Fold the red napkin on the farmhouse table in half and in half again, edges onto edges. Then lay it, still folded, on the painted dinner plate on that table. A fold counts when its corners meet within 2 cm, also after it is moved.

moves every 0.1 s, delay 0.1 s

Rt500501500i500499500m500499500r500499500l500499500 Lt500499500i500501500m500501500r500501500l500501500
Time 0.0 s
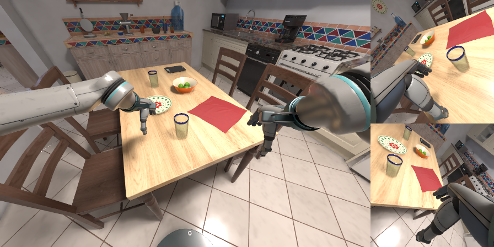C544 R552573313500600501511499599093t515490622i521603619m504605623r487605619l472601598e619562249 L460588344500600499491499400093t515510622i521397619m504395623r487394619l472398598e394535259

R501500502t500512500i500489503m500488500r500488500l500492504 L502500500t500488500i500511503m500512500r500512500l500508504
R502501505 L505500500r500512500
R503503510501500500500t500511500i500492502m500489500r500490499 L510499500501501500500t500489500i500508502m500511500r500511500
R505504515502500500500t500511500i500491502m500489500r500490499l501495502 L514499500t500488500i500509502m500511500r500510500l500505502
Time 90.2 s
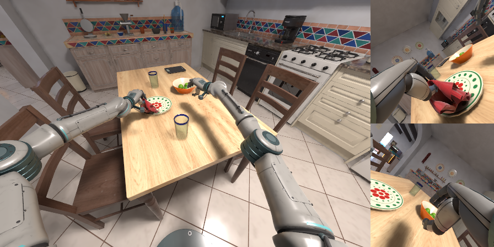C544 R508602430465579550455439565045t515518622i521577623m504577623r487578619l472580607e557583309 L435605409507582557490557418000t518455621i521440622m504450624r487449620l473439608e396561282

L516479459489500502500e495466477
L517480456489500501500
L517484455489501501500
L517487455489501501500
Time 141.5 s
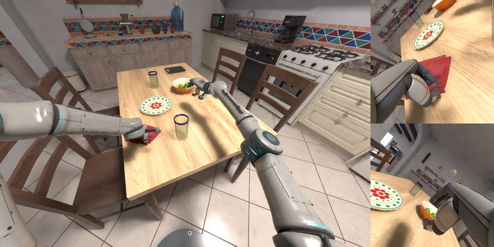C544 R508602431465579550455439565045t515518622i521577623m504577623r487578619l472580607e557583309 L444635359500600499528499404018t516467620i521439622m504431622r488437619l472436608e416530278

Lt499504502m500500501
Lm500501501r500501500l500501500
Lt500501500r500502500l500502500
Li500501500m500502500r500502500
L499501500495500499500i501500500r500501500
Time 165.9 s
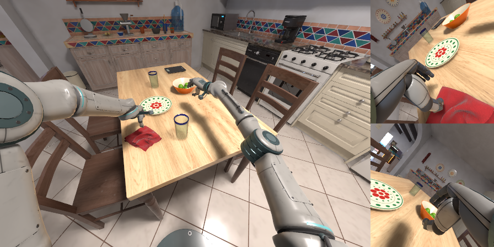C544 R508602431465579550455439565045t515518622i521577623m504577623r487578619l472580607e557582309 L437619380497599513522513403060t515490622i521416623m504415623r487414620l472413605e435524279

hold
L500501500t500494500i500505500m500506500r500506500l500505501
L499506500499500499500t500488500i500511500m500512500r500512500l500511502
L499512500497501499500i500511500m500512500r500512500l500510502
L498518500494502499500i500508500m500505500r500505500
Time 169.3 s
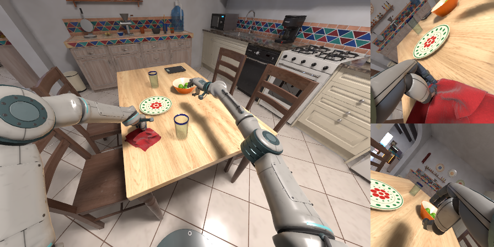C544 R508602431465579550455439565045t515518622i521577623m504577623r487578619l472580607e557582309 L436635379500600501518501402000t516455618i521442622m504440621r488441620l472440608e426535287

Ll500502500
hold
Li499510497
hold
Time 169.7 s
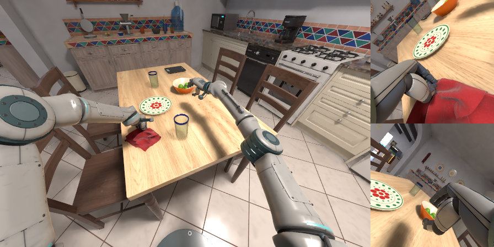C544 R508602431465579550455439565045t515518622i521577623m504577623r487578619l472580607e557582309 L436635379500600501518501402000t516454618i521441622m504442621r488444620l472442608e426535287

hold
L500499499e502498499
L500496499500500500500e503496498
L499492499501500500500
L500488499502500500500
L500486498502500501500m500501500l500501500
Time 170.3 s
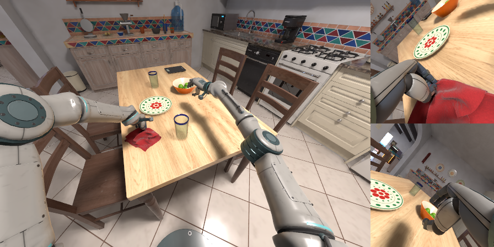C544 R508602431465579550455439565045t515518622i521577623m504577623r487578619l472580607e557582309 L436633379500600502518502402000t516453618i521441622m504443620r488444620l472442608e427532285

L500486498502500501500
L500487499502500500500
L499488499502500500500t501491496
L499490499
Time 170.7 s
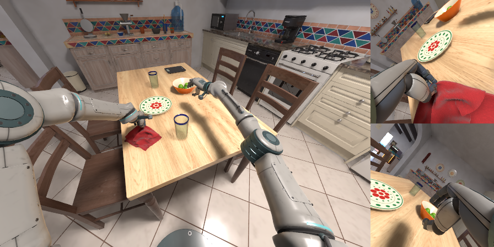C544 R508602431465579550455439565045t515518622i521577623m504577623r487578619l472580607e557582309 L436627378499600505518505402000t516453618i521441622m504443621r488444620l472443608e427529282

L500494499501500500500
L500497500i499511497r500501500
L500499500
Lt501490496i499512497m500502500l500501500
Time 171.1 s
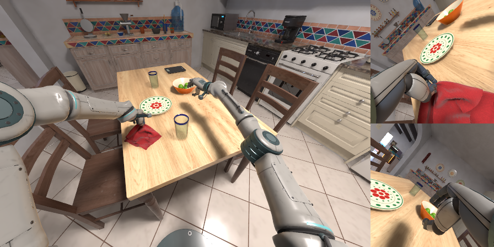C544 R508602431465579550455439565045t515518622i521577623m504577623r487578619l472580607e557582309 L436625378499600507518507402000t516453618i521441622m504443621r488444620l472443608e427528281

Lt502489495i499512496r500501500
Lm500502500l500501500
L501495498m500502499r500501500l500501500
L501490495501500500500i499513496r500501500
L502482491502500501500
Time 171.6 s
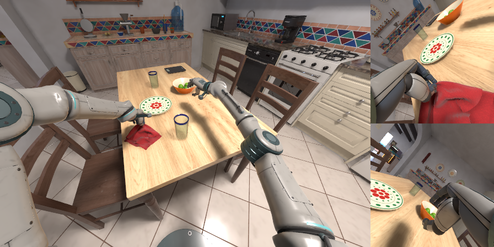C544 R508602430465579550455439565045t515518622i521577623m504577623r487578619l472580607e557582309 L436623377499600507518507402000t516453618i521440622m504444621r488446620l472444607e427527279

L503476488503500501500e505484481
L503473487e503483479
L503472487502500500500e499485478
L503473488502500501500
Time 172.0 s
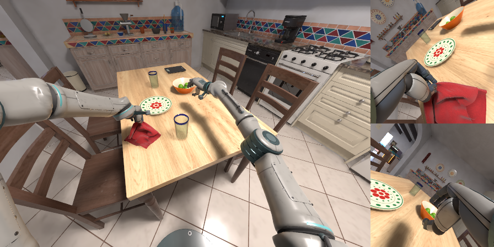C544 R508602431464579550455439565045t515518622i521577623m504577623r487578619l472580607e557582309 L437613373498599511518511402000t516453618i521440622m504444621r488446620l472444607e428519270

L503474488502500501500
L503475491
L502477493501501500500
L501479494
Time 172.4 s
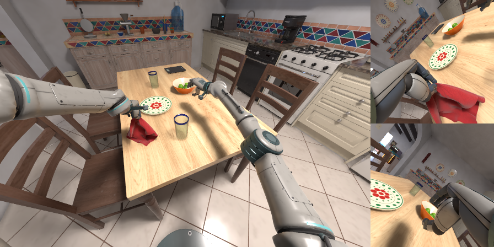C544 R508602431464579550455439565045t515518622i521577623m504577623r487578619l472580607e557582309 L438601368497599513518514403000t516453618i521440622m504444621r488446620l472444607e425516262

L502479495
L502479496
L502480496
L501485497
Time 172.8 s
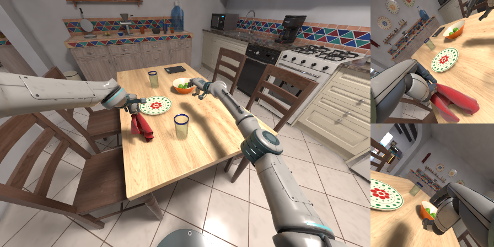C544 R508602431465579550455439565045t515518622i521577623m504577623r487578619l472580607e557582309 L439592366497599514517514402000t516453618i521440622m504444621r488446620l472444607e421515257

L500490498e500498495
L500495499
hold
hold
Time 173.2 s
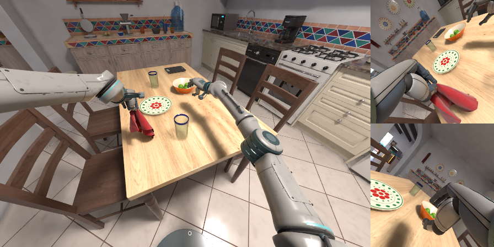C544 R508602431465579550455439565045t515518622i521577623m504577623r487578619l472580607e557582309 L439588365497599514517514402000t516453618i521440622m504444621r488446620l472444607e421515255

L500500500
hold
hold
hold
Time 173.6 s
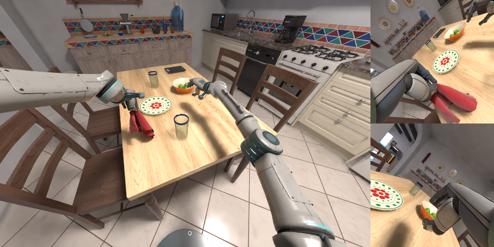C544 R508602431465579550455439565045t515518622i521577623m504577623r487578619l472580607e557582309 L439588365497599514517514402000t516453618i521440622m504444621r488446620l472444607e421515255

hold
hold
hold
hold
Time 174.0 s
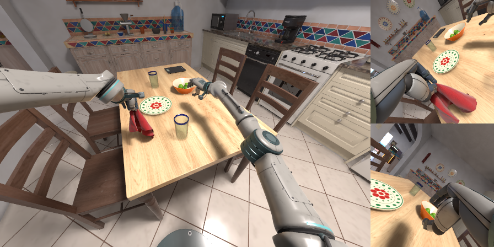C544 R508602431465579550455439565045t515518622i521577623m504577623r487578619l472580607e557582309 L439588365498599514517514402000t516453618i521440622m504444621r488446620l472444607e421515255

hold
hold
hold
hold
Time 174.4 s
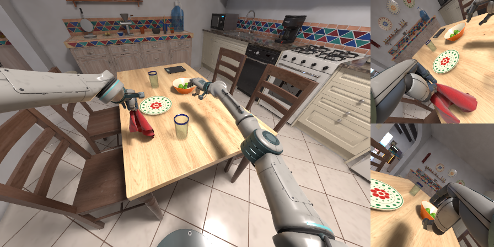C544 R508602431465579550455439565045t515518622i521577623m504577623r487578619l472580607e557582309 L439588365498599514517514402000t516453618i521440622m504444621r488446620l472444607e421515255

hold
hold
hold
hold
hold
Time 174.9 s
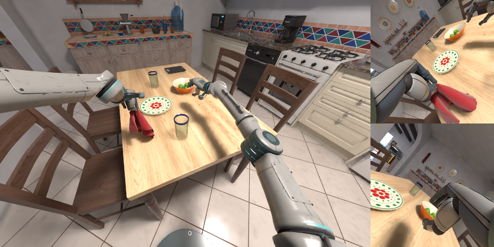C544 R508602431465579550455439565045t515518622i521577623m504577623r487578619l472580607e557582309 L439588365498599514517514402000t516453618i521440622m504444621r488446620l472444607e421515255

hold
hold
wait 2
L500500500503500500500
L501500501506500501500
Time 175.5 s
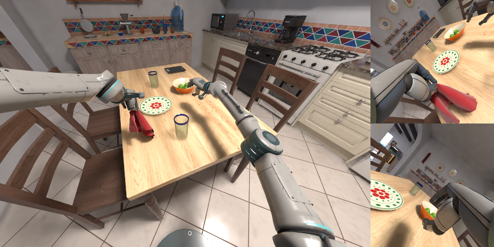C544 R508602431465579550455439565045t515518622i521577623m504577623r487578619l472580607e557582309 L439588365498599515517516403000t516453618i521440622m504444621r488446620l472444607e422514255

L501499501510500502500
L501500500513500502500e523491492
L501501499512501502500e502498494
L500501500511501501500e483504497
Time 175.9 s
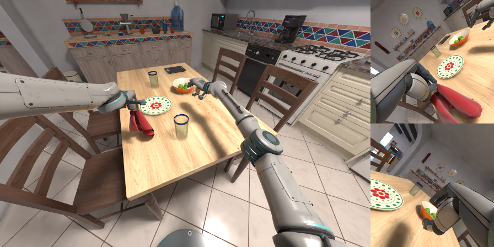C544 R508602431464579550455439565045t515518622i521577623m504577623r487578619l472580607e556582309 L439588366494595531515532406000t516453618i521440622m504444621r488446620l472444607e428511252

L500501501512501501500
L501500502514501502500e465514503
L502499502516501502500
L501499502517501502500
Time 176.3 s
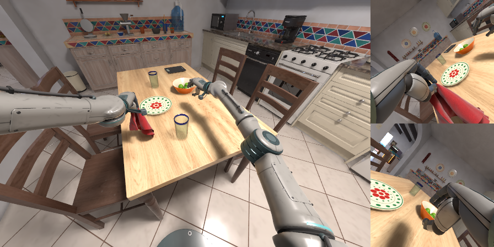C544 R508602431465579550455439565045t515518622i521577623m504577623r487578619l472580607e557582309 L440588367493586550513550415000t516453618i521440622m504444621r488446620l472444607e415517253

L501500502517501503500
L501500502517501503500
L502501502517501502500
L502501502516501502500
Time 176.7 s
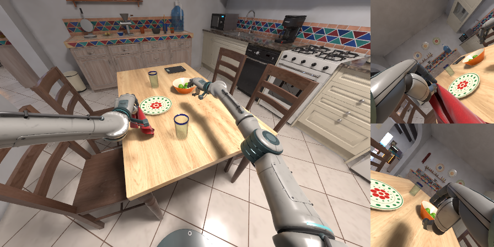C544 R508602431465579550455439565045t515518622i521577623m504577623r487578619l472580607e557582309 L440587368491571570510571430000t516453618i521440622m504444621r488446620l472444607e409522257

L501501502514501503500
L501500502510501502500
L501500501507501501500
hold
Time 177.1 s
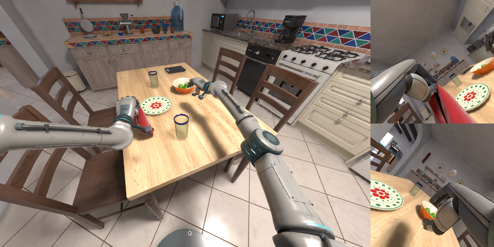C544 R508602431465579550455439565045t515518622i521577623m504577623r487578619l472580607e557582309 L441587370490558581507581442000t516453618i521440622m504444621r488446620l472444607e409524262

hold
hold
hold
hold
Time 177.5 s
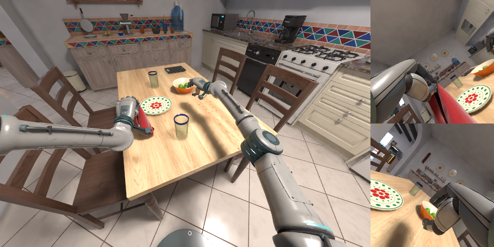C544 R508602431465579550455439565045t515518622i521577623m504577623r487578619l472580607e557582309 L440587370490558581507582443000t516453618i521440622m504444621r488446620l472444607e409524263

hold
hold
hold
hold
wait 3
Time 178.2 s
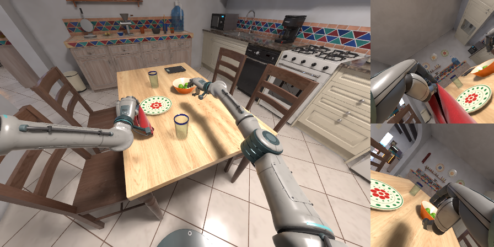C544 R508602431465579550455439565045t515518622i521577623m504577623r487578619l472580607e557582309 L440587370490558581507582443000t516453618i521440622m504444621r488446620l472444607e409524263

hold
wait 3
L501500497497500500500
L502500493494500499500
L503499489490499498500
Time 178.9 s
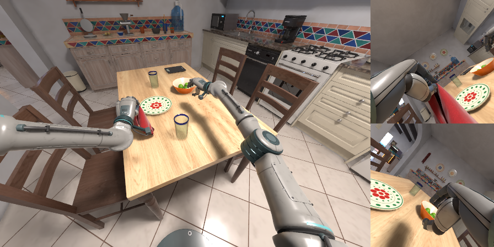C544 R508602431465579550455439565045t515518622i521577623m504577623r487578619l472580607e557582309 L441587368490561578508579439000t516453618i521440622m504444621r488446620l472444607e409523260

L504498485486499498500
L506498483484500498500e499491475
L506499482484499498500e493496477
L505499482483499498500e474513483
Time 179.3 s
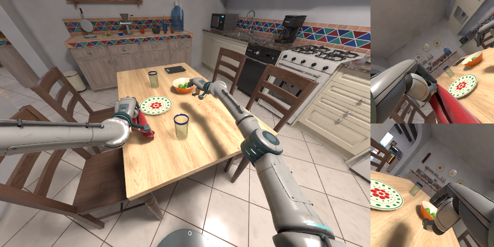C544 R508602431464579550455439565045t515518622i521577623m504577623r487578619l472580607e557582309 L443587361491577563511564424000t516453618i521440622m504444621r488446620l472444607e408520251

L505499483483500498500e465523489
L504499483483500497500e471522493
L504500483483499498500e483514496
L506500483482499498500e491508497
